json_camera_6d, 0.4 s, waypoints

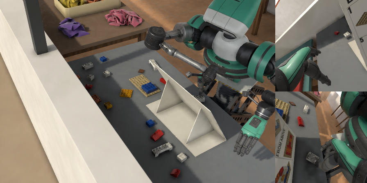R 336 -9 1788, 0 76 65, 2 -65 76, 26, tips 15 18 124, 15 75 125, 7 44 74, -10 41 65, -22 39 59. L 449 217 1389, 0 78 62, 72 -43 54, 96, tips 15 12 123, 21 -106 124, 4 -106 125, -13 -107 122, -28 -104 102. Base. Camera 1189, 0 -78 -63
{"right": {"position": [0.336, -0.009, 1.788], "rotation": [-1.000, -0.016, 0.012, 0.019, -0.646, 0.763], "gripper": 0.026, "thumb": [0.015, 0.018, 0.124], "index": [0.015, 0.075, 0.125], "middle": [0.007, 0.044, 0.074], "ring": [-0.010, 0.041, 0.065], "little": [-0.022, 0.039, 0.059]}, "left": {"position": [0.449, 0.217, 1.389], "rotation": [-0.697, -0.448, 0.560, 0.717, -0.435, 0.545], "gripper": 0.096, "thumb": [0.015, 0.012, 0.123], "index": [0.021, -0.106, 0.124], "middle": [0.004, -0.106, 0.125], "ring": [-0.013, -0.107, 0.122], "little": [-0.028, -0.104, 0.102]}, "base": [0.000, 0.000, 0.000]}

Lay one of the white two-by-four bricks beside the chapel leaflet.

{"right": {"position": [0.337, 0.023, 1.815], "rotation": [-1.000, -0.010, 0.005, 0.010, -0.639, 0.769], "gripper": 0.026, "thumb": [0.015, 0.018, 0.124], "index": [0.015, 0.075, 0.125], "middle": [0.007, 0.044, 0.073], "ring": [-0.010, 0.041, 0.065], "little": [-0.022, 0.040, 0.059]}, "left": {"position": [0.449, 0.217, 1.389], "rotation": [-0.697, -0.449, 0.559, 0.717, -0.435, 0.545], "gripper": 0.096, "thumb": [0.015, 0.012, 0.123], "index": [0.021, -0.106, 0.124], "middle": [0.004, -0.106, 0.125], "ring": [-0.013, -0.107, 0.122], "little": [-0.028, -0.104, 0.102]}, "base": [0.000, 0.000, 0.000]}
